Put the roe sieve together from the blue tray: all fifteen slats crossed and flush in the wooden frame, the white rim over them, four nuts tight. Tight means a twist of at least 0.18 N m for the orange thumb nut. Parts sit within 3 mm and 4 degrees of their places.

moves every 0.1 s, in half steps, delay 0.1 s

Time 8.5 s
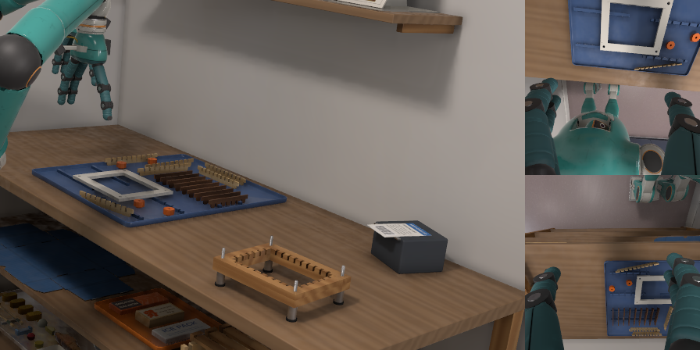C515 R421591685499600500430499571126t500425646i512574647m488574647e400561619 L400587754500600500570500429126t500575645i512426647m488426647e337558782

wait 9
L496500500t500499500i500501500m500501500
L480500499t500491500i500509500m500509500
L462500498t500488500i500512500m500512500
L444500497t500489500i500511500m500511500
L436500498t500492500i500511500m500511500
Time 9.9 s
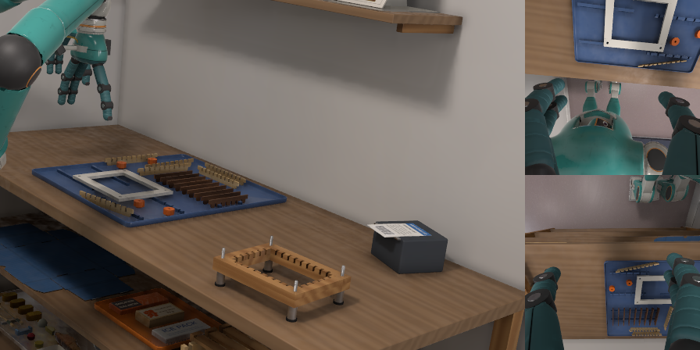C515 R421591685499600500430499571126t500425646i512574647m488574647e400561619 L394587754500600500570500429112t500565646i512436647m488436647e334557785

L442498497t500493500i500511500m500511500
L456498499t500494500i500511500m500511500
L476500497t500494500i500511500m500511500
L492500498t500494499i500511496m500511496
L500500500t500493499i500511492m500511492
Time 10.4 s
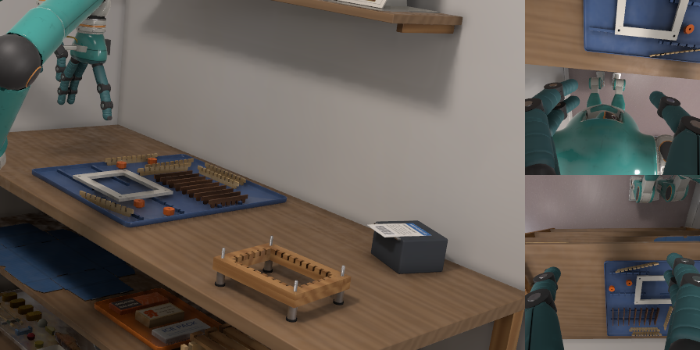C515 R421591685499600500430499571126t500425646i512574647m488574647e400562619 L382587753501600500570500429086t500555646i512452647m488452647e324555792

Lt500492500i500513486m500513486
Lt500491497i500512487m500512487
Lt500491494i500510492m500510492
Lt500491490i500503496m500503496
Lt500487487i500503499m500503499 B501498496
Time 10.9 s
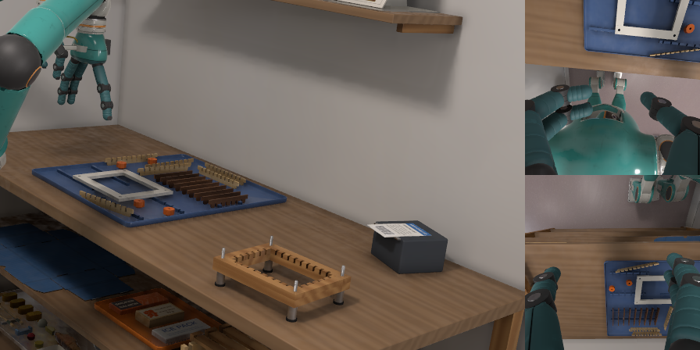C515 R421591685499600500430499571126t500425646i512574647m488574647e400561619 L382587753500600500570500429054t500542641i512471631m488471631e324555792

Lt500489490 B504494488
Lt500492496i500501500m500501500 B507488478
Lt500498503i500506498m500506498 B510483468
Lt500505503i500501500m500501500 B513478460
Lt500501498 B515474452
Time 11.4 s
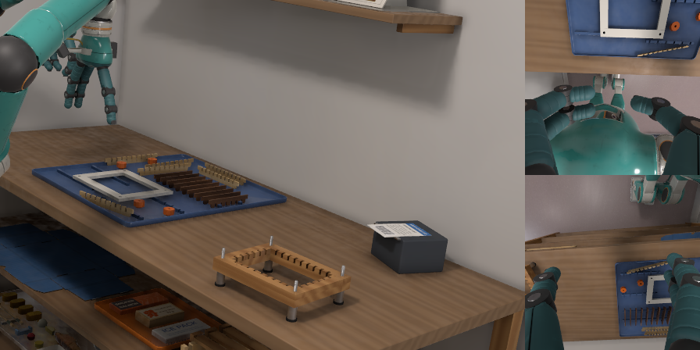C515 R426591674499600500436500576126t500425646i512574647m488574647e401561612 L393587746500600500564500424038t500530633i512475630m488475630e336555790

Lt500499496i500498501m500498501 B517471445
B518468439
Lt500498499 B519465434
B520463432
Lt500499500 B521462430
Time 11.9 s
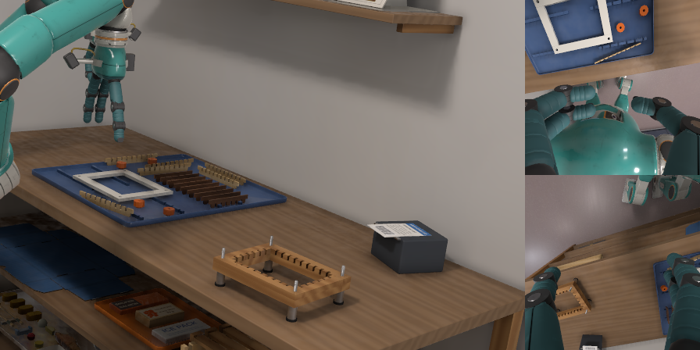C515 R439591642499600500454499589126t500425646i512574647m488574647e400562588 L423587719500600500546500411038t500529630i512474630m488474630e374555776

Lt500499500 B521462430
B520464432
B519465434
B518467439
B517470444
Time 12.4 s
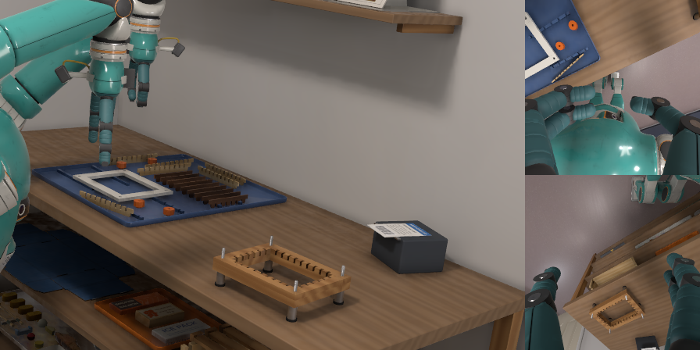C515 R443591603500600501479499598126t500425646i512574647m488574647e392562560 L448587681500600500521500402037t500528630i512473630m488473630e416555748

B515474451
B513479459
B510483467
B507487476
B504493486
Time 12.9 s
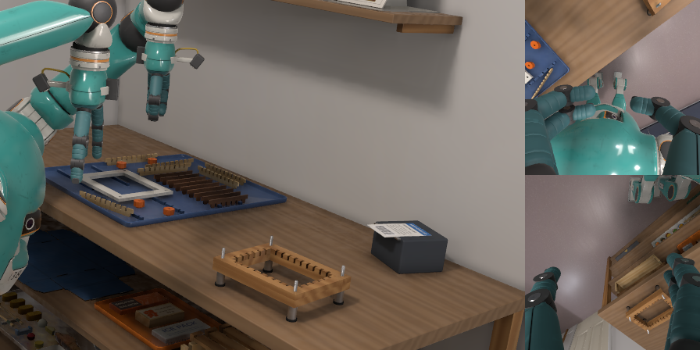C515 R441591578500600501495499600126t500425646i512574647m488574647e382562543 L458587655500600500505500400037t500528630i512473630m488473630e439555724

hold
hold
hold
hold
hold
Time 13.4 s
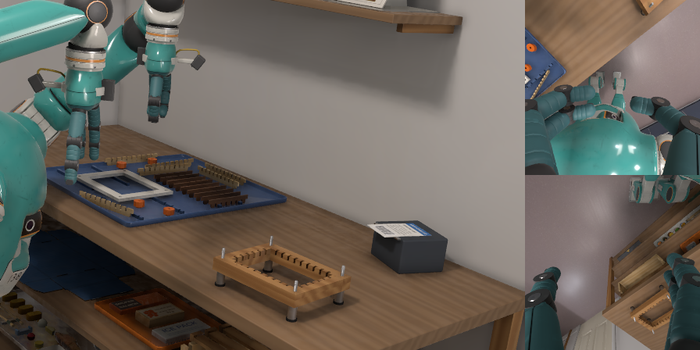C515 R440591576500600501497499600126t500425646i512574647m488574647e380561541 L458587653500600500503500400037t500528630i512473630m488473630e442555720

hold
hold
L518514497500492500500
L538530494500484500500
L560548491500474500500
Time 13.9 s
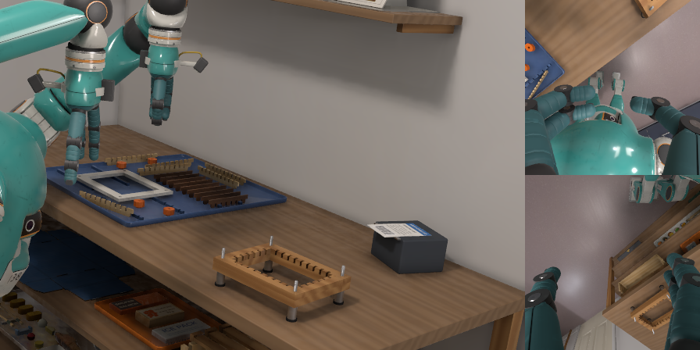C515 R440591576500600501497499600126t500425646i512574647m488574647e380561541 L461589652500600500507500400037t500528630i512473630m488473630e443556720

L574558490500468500500
L581564487500464500500
L583566487500462500500
L583566487500462500500
L581566487500464498500
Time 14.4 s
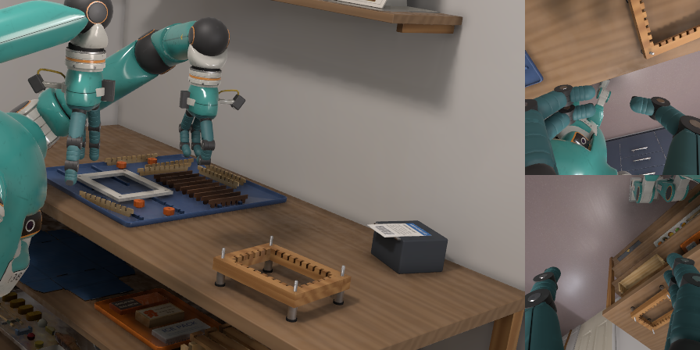C515 R440591576500600500497499600126t500425646i512574647m488574647e380561541 L482605649499600500539500408037t500528630i512473630m488473630e450564715

L583568487500464498500e522534461
L581566487500464498500
L577560488500466498500
L569556488500468498500
L548548491500478498500
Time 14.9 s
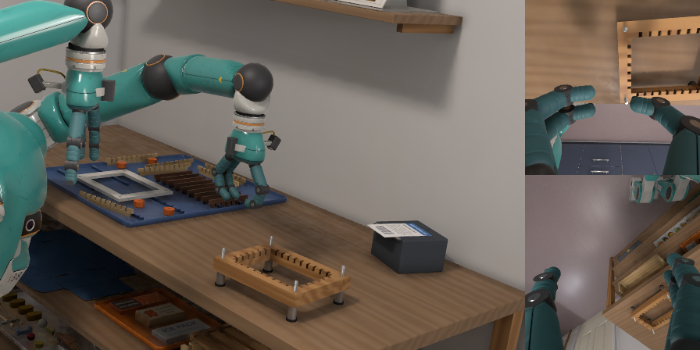C515 R440591576500600500497500600126t500425646i512574647m488574647e380561541 L504623645499600500567500426037t500528630i512473630m488473630e456575703

L526536497500490498500
L510520499
hold
L500500500500500500500
hold
hold
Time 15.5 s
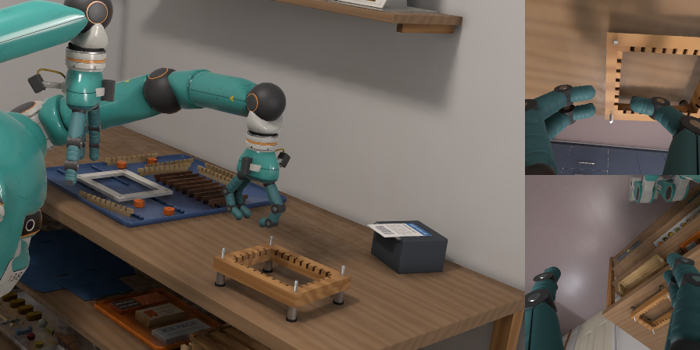C515 R440591576500600501497499600126t500425646i512574647m488574647e380561541 L509629644500600500573500431037t500528630i512473630m488473630e458581698

L498516498
L498532498500498500500
L498544498
L498546498
L498544498
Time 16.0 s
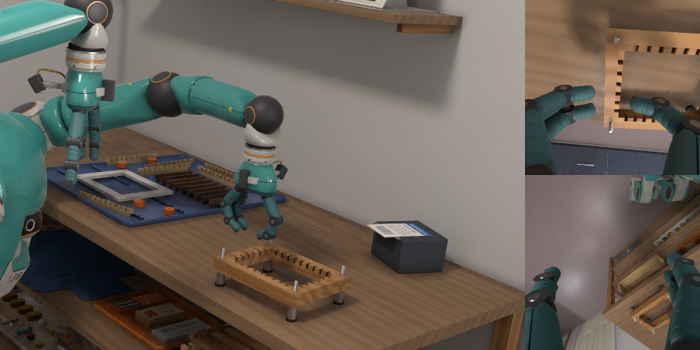C515 R440591576500600501497499600126t500425646i512574647m488574647e380561541 L509637644500600500573500432037t500528630i512473630m488473630e460583700

L498538498t500496500i500504500m500504500
L498532498t500495500i500505500m500505500
L500528500i500505500m500505500
L500516500t500497500i500505500m500505500
Lt500498500i500505500m500505500
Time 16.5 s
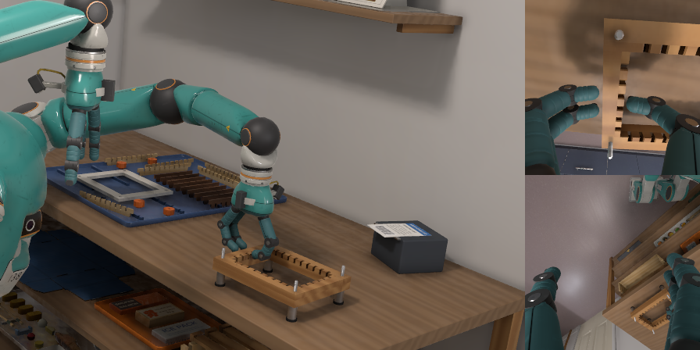C515 R440591576500600501497499600126t500425646i512574647m488574647e380561541 L508646643500600500573500432028t500524630i512478630m488478630e462587702

Lt500498500i500505500m500505500
Lt500497500i500505500m500505500
Lt500496500i500501500m500501500
Lt500499500i500499500m500499500
Lt500496497i500504498m500504498
Lt500492495i500509496m500509496
